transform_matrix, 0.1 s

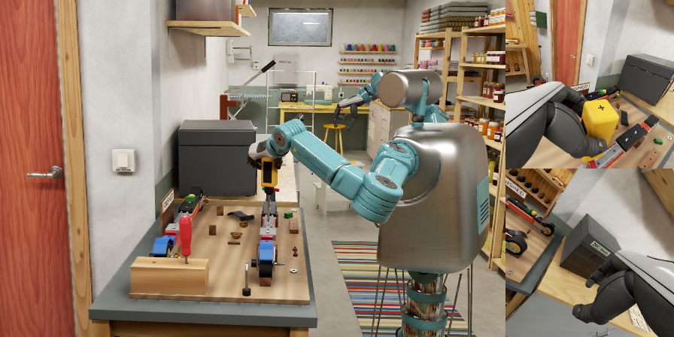R 459 -307 1218, 17 4 -98, 95 26 18, 21, tips 15 22 125, 15 72 126, 6 44 74. L 388 374 1180, 19 -74 -65, -97 -25 1, 37, tips 13 -18 125, 24 -70 126, 7 -70 127. Base. Camera -410 1676 1495, 54 -82 -21, -84 -55 1
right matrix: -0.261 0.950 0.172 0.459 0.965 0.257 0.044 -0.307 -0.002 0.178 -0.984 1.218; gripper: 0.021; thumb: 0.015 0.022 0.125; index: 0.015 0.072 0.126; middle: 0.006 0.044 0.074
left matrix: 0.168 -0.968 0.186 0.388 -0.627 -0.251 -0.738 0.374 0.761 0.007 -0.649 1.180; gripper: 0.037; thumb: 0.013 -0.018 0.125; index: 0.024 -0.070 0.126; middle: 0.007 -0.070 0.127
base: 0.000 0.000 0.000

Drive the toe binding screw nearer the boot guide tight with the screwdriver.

right matrix: -0.261 0.950 0.172 0.459 0.965 0.257 0.045 -0.308 -0.001 0.177 -0.984 1.217; gripper: 0.022; thumb: 0.016 0.021 0.125
left matrix: 0.098 -0.990 0.103 0.416 -0.641 -0.142 -0.754 0.329 0.761 0.007 -0.649 1.184; gripper: 0.022; thumb: 0.016 -0.039 0.120; index: 0.023 -0.060 0.124; middle: 0.007 -0.059 0.123
